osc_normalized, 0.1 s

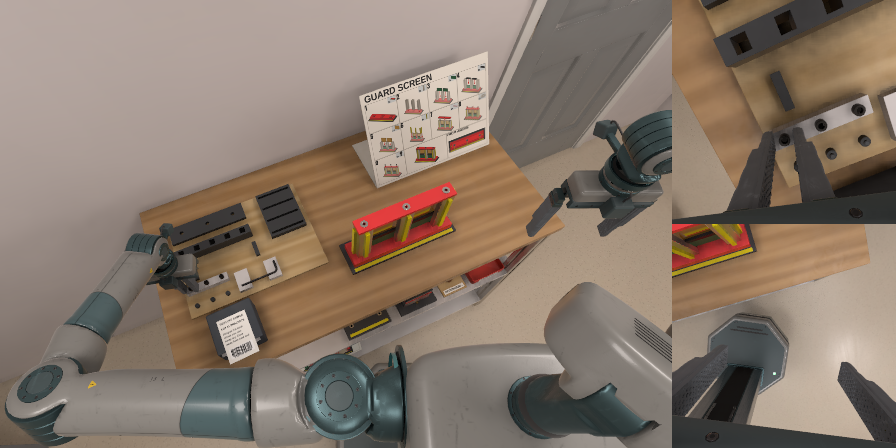R 380 -202 379, 0 0 -100, 0 -100 0, 128. L 375 665 42, 1 0 -100, 16 -99 0, 22. Base. Camera 24 229 1084, 46 3 -89, 1 -100 -3

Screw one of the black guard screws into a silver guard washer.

[0.000, 0.000, 0.000, 0.000, 0.000, 0.000, -1.00, 0.000, 0.000, 0.000, 0.000, 0.000, 0.000, 1.00, 0.000, 0.000, 0.000]
